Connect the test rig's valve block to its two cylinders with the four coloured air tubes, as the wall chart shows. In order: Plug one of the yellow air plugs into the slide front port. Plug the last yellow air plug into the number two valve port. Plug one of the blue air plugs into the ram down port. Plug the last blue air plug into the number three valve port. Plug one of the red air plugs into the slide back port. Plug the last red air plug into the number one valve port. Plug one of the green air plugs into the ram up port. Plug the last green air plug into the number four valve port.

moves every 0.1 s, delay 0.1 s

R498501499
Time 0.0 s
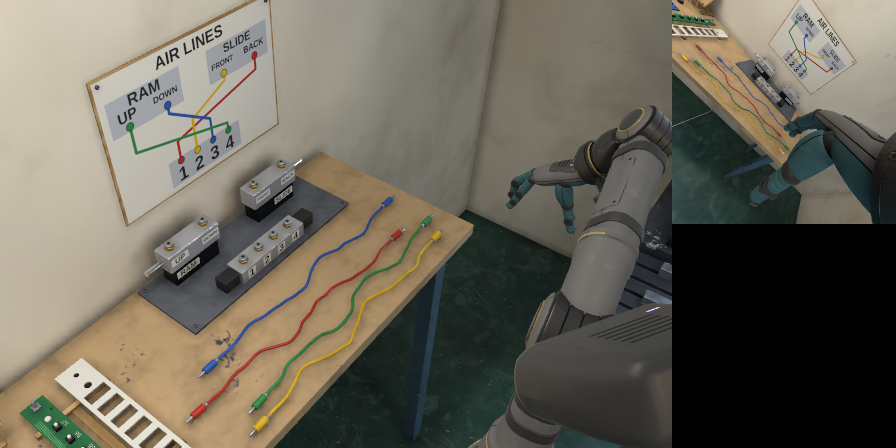C542 R577679451500600500421500562080t513490603i518589604m503590605e561655371

B501495499
B503485498
R499502501 B506472498
B509458496
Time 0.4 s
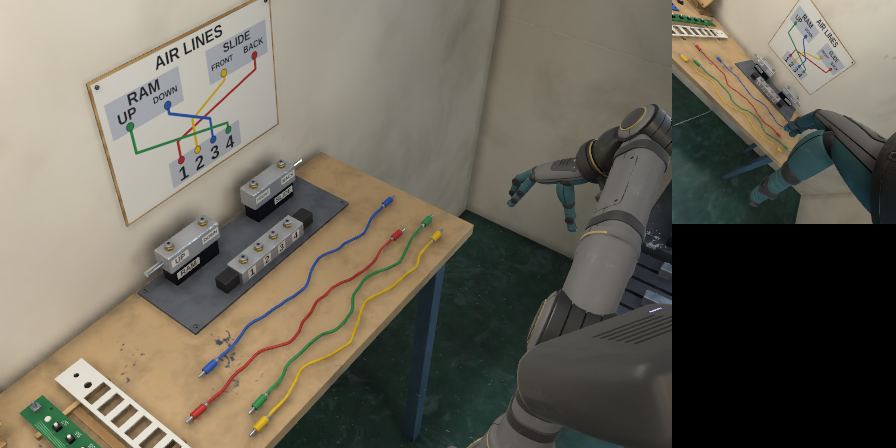C542 R580678454499600500421499561080t513490603i518589604m503590605e562655376

B511446494
B515441497
B518441500
B518442501
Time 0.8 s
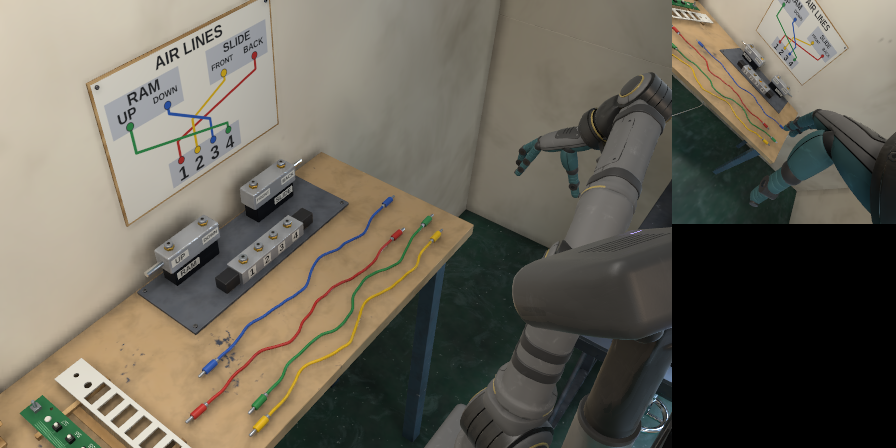C542 R592679481500600500422500563080t513490603i518589604m503590605e575655400

B518445501
B516450500
B514458499
B510468499
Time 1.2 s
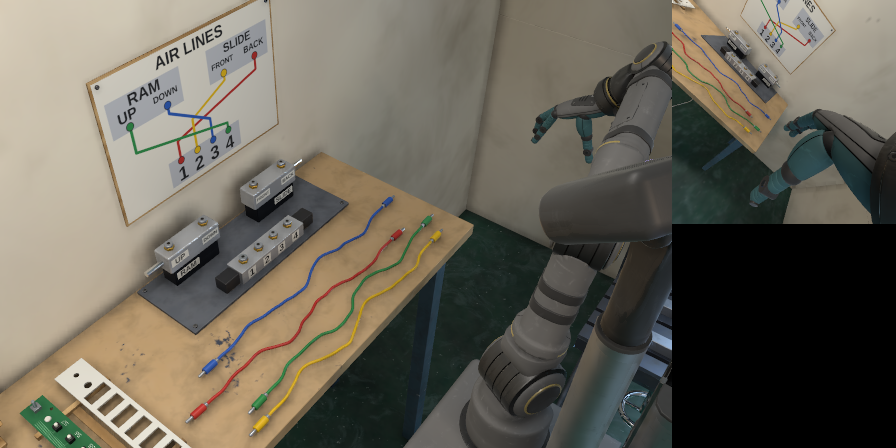C542 R600679499500600500422500563080t513490603i518589604m503590605e584655421

B506481500
hold
hold
hold
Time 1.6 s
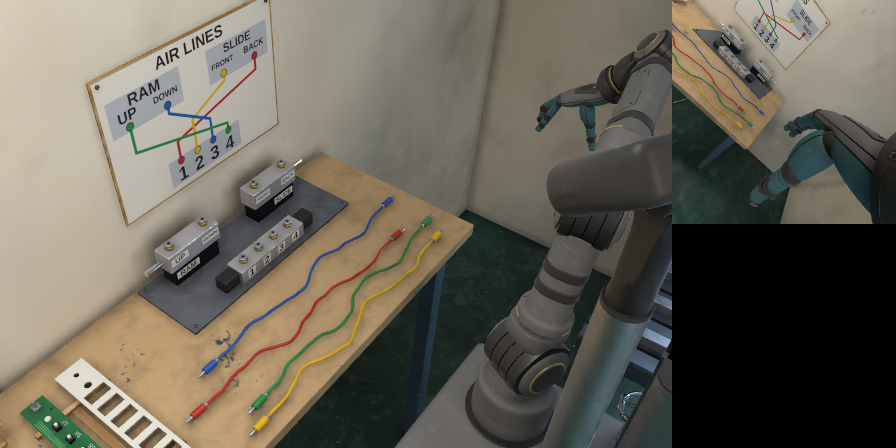C542 R601679503500600500422500563080t513490603i518589604m503590605e585655425

hold
hold
R499496500e500496500
R499488500e500489500
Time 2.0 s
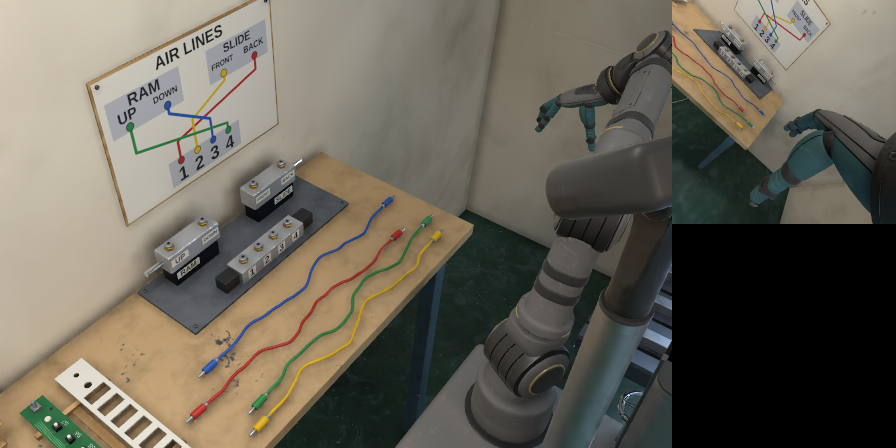C542 R601679503500600500422500563080t513490603i518589604m503590605e585655425

R499479501e500481500
R499471501e501476501
R499469501e502474501
R500471501e501474501
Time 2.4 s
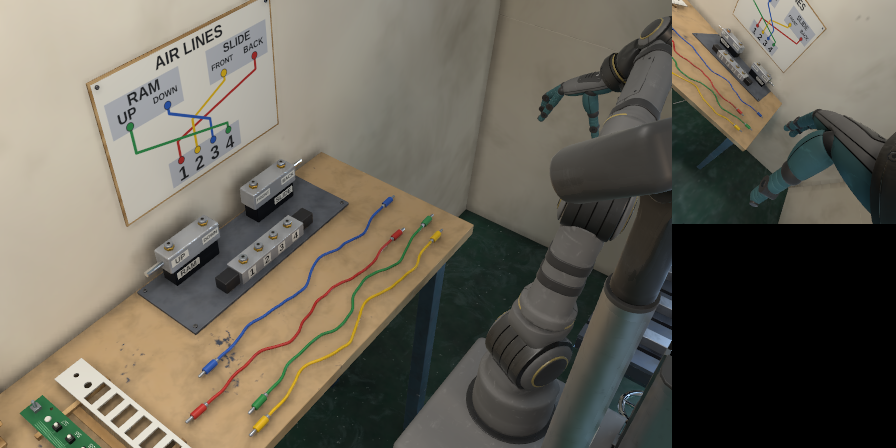C542 R601670503500600500422500563080t513490603i518589604m503590605e586648425

R499475501e500473500
R499482501e498475499
hold
hold
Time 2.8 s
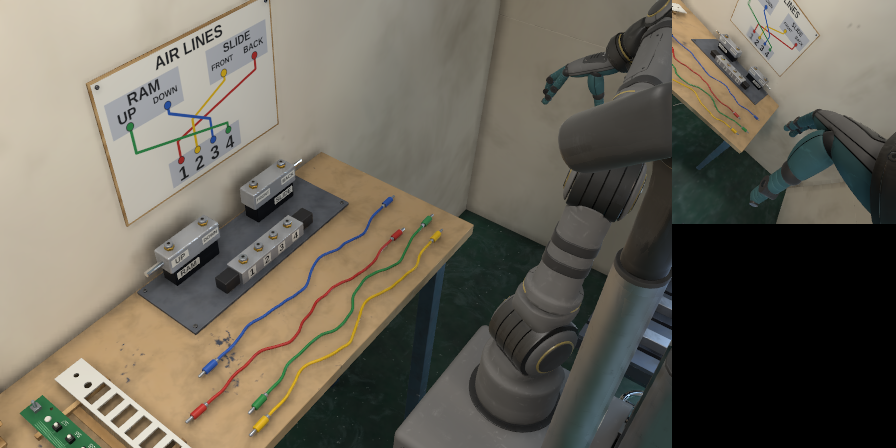C542 R601663503500600500422500563080t513490603i518589604m503590605e585640425

hold
hold
R496505501501500501500t500505501i500495501m500495500
R492513503t500510501i500490501m500489500
R484527506503499503500t500511501i500488501m500488500
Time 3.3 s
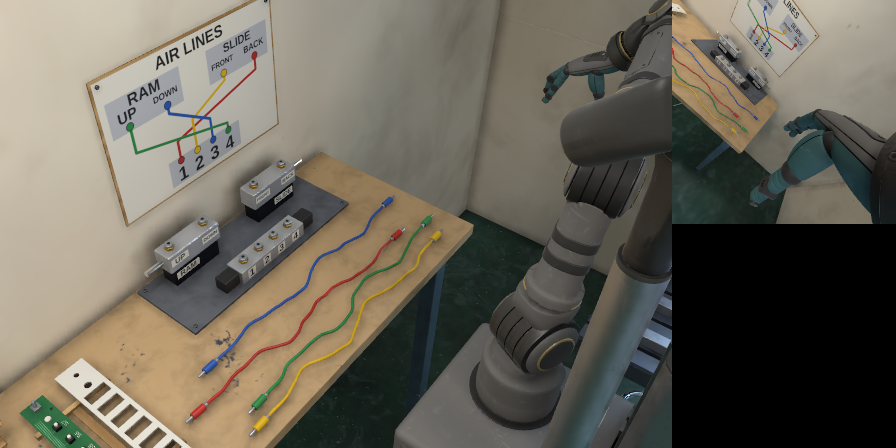C542 R600665503499600501422499563077t513494604i518584605m503585605e584639425

R476540510505499505500t500513500i500488500m500488500
R469554513507499507500t500512500i500489500m500488500
R464563514508499508500t500511500i500489500m500488500
R462568515508499507500t500513500i500489500m500488500
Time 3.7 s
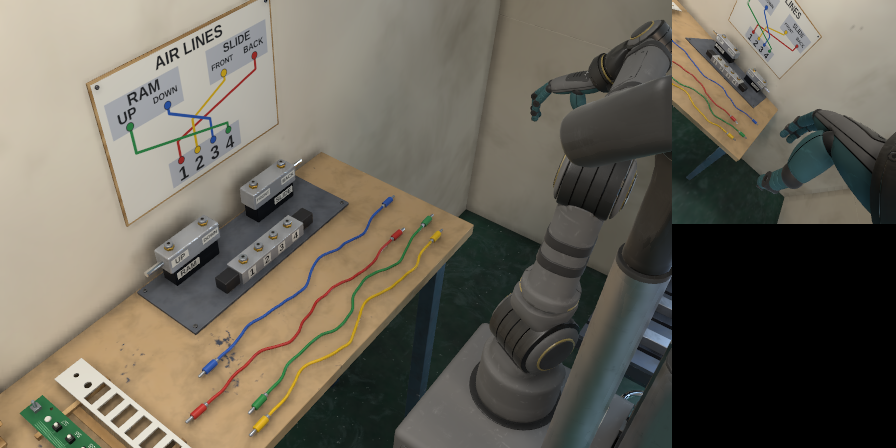C542 R591681507492599507422489561048t513509605i518569606m503570605e579638422

R460569515508498507500t500503500i500499500m500499500
R460570515506498504500t501515498i500492499m500496499
R459570516t500501500i500495500m500496500
R459570516500499497500t500503500
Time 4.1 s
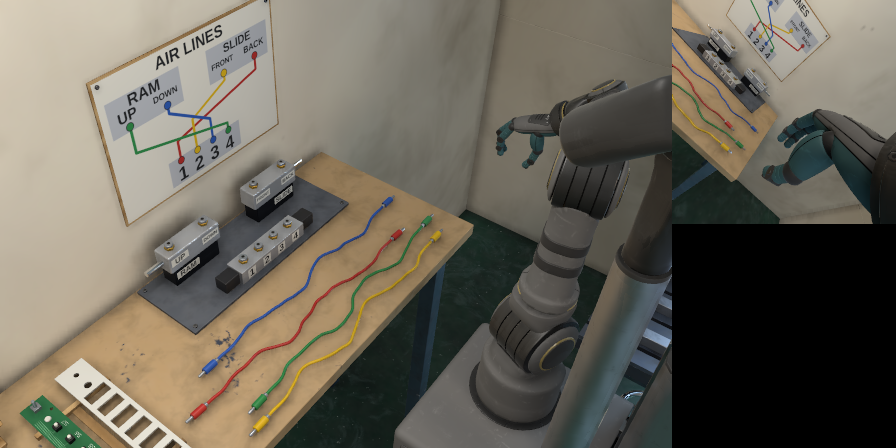C542 R578705513486598514421480558029t513520604i518561605m503563605e580639424

R458570517497499494500t499500500i500499500m500499500e525511526
R457569517495498491500t501515497i500491498m500496499
R457567518495498490500t500501500i500500499m500499500
R460562517495498490500i500502500
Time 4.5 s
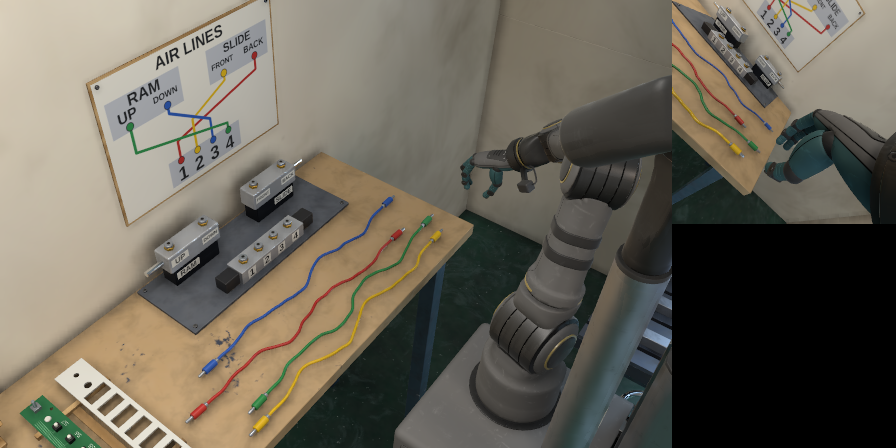C542 R566726517492599510419488558020t513525603i518556605m503560605e589643435

R464555515496499491500
R473542512497499493500i500502501
R481529508498499495500t500498500
R489516505
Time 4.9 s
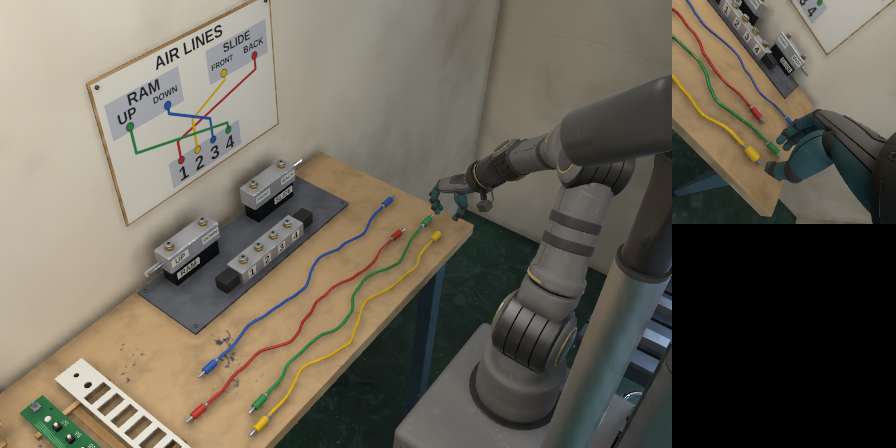C542 R555743522501600505418498557027t513520604i518560605m503560605e589649447

hold
hold
hold
hold
hold
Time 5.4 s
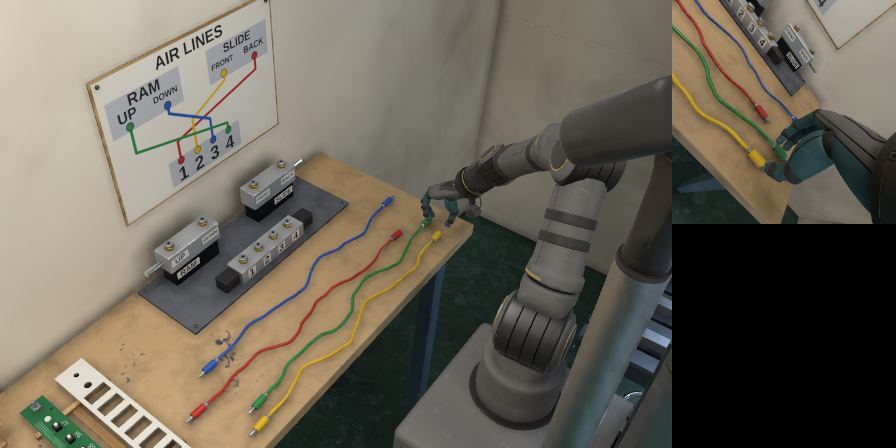C542 R553746523503600504417500556028t513519604i518560606m503560605e589650449

R499506499500501500500
R497512497500502500500
R495520495
R495524495500502500500
R496524497500502500500
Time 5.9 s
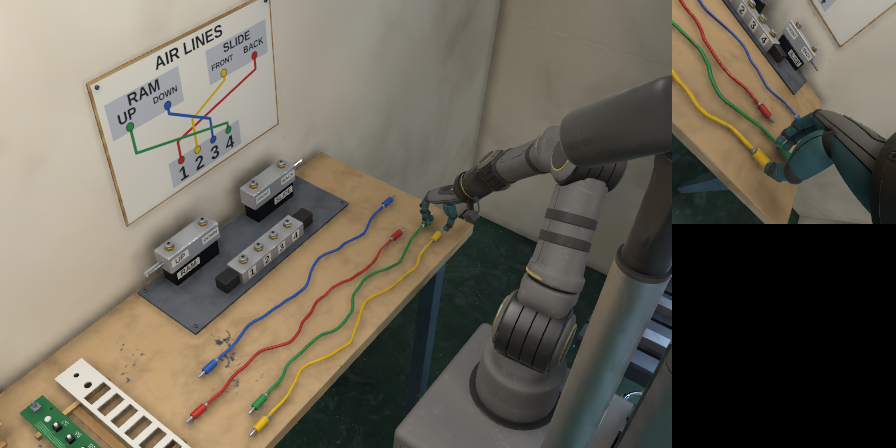C542 R552752521503600504419500558028t513519604i518560606m503560605e591652451

R498520498
R499513499
R500507500
R499503500
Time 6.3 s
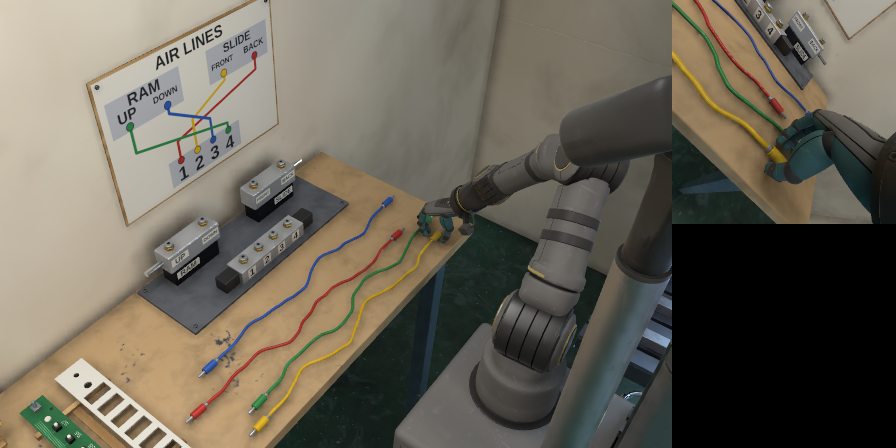C542 R552757521503600504419500559028t513519604i518560606m503560605e593655454

hold
R500502500
R500502500
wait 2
Rt500505500i500495500m500495500
hold
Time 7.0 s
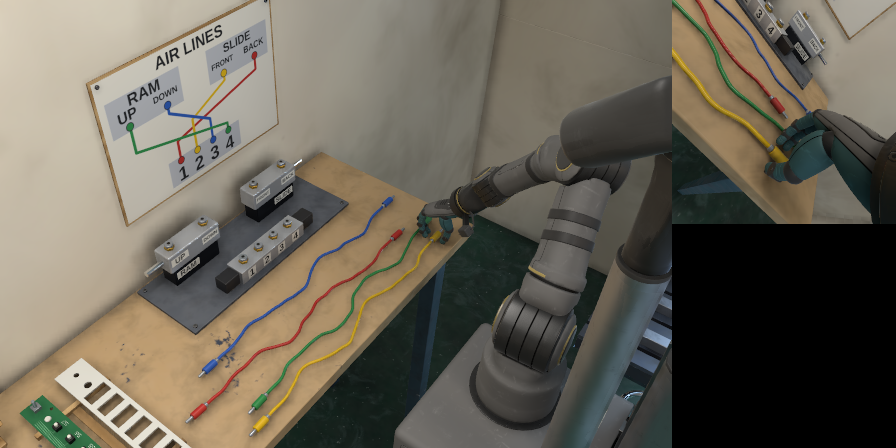C542 R552757521503600505419499559027t513520604i518559605m503559605e593655454

Ri500495500m500495500
Rt500504500i500494500m500495500
Rt500503500i500493500m500495500
Rt500503500i500493499m500495500
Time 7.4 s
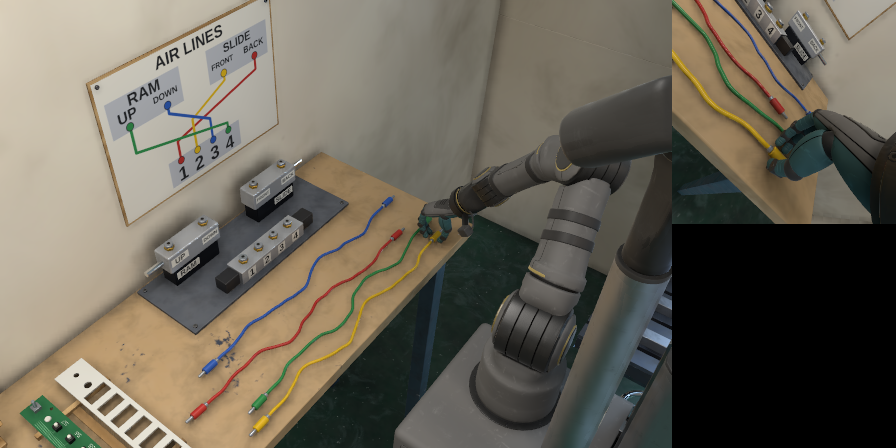C542 R552757521502600505419499559016t513525604i517556606m503553605e593655454

Rt500503500i500491499m500495500
Rt500504500i500492499m500495500
Rt500499500m500500499
Rt500504499i500497499m500498499
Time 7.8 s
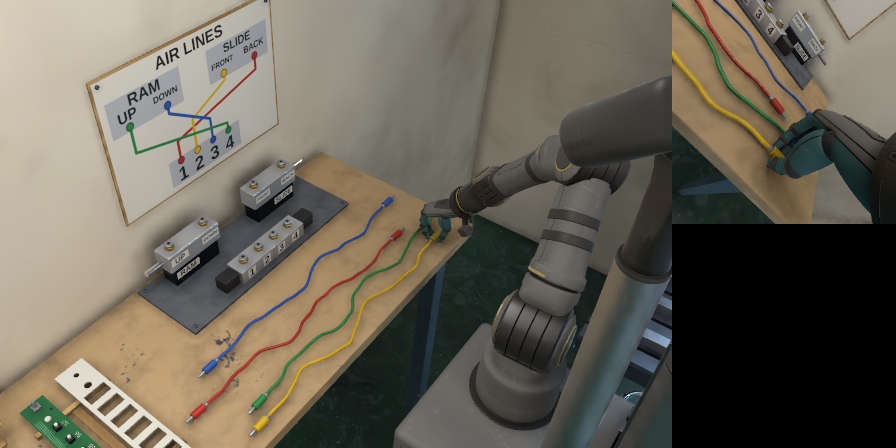C542 R552757521503600505419499559011t513525605i518550606m503549605e593655454

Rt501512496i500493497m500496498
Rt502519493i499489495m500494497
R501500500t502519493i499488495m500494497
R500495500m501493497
